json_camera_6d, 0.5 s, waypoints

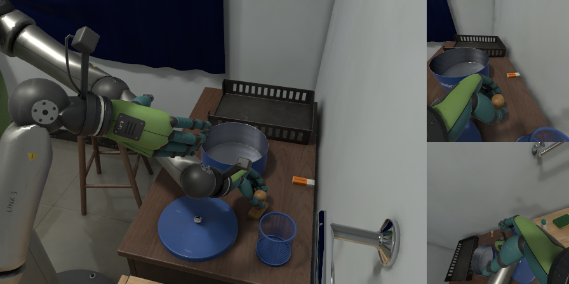R -65 -50 612, 34 -20 92, 86 47 -21, 96, tips 15 -12 123, 21 106 124, 4 106 125, -13 107 122, -28 104 102. L 121 138 892, 65 65 40, -15 62 -77, 37, tips 16 -22 124, 21 -73 125, 4 -75 125, -13 -75 121, -28 -77 109. Camera 1548, 1 -78 -63
{"right": {"position": [-0.065, -0.050, 0.612], "rotation": [0.386, -0.861, -0.330, 0.858, 0.467, -0.213], "gripper": 0.096, "thumb": [0.015, -0.012, 0.123], "index": [0.021, 0.106, 0.124], "middle": [0.004, 0.106, 0.125], "ring": [-0.013, 0.107, 0.122], "little": [-0.028, 0.104, 0.102]}, "left": {"position": [0.121, 0.138, 0.892], "rotation": [0.748, -0.436, -0.500, -0.150, 0.624, -0.767], "gripper": 0.037, "thumb": [0.016, -0.022, 0.124], "index": [0.021, -0.073, 0.125], "middle": [0.004, -0.075, 0.125], "ring": [-0.013, -0.075, 0.121], "little": [-0.028, -0.077, 0.109]}}

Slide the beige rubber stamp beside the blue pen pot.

{"right": {"position": [-0.065, -0.050, 0.612], "rotation": [0.386, -0.861, -0.330, 0.859, 0.466, -0.213], "gripper": 0.096, "thumb": [0.015, -0.012, 0.123], "index": [0.021, 0.106, 0.124], "middle": [0.004, 0.106, 0.125], "ring": [-0.013, 0.107, 0.122], "little": [-0.028, 0.104, 0.102]}, "left": {"position": [0.121, 0.139, 0.891], "rotation": [0.749, -0.435, -0.500, -0.151, 0.623, -0.768], "gripper": 0.036, "thumb": [0.015, -0.023, 0.124], "index": [0.021, -0.070, 0.125], "middle": [0.004, -0.071, 0.125], "ring": [-0.013, -0.072, 0.121], "little": [-0.028, -0.074, 0.109]}}
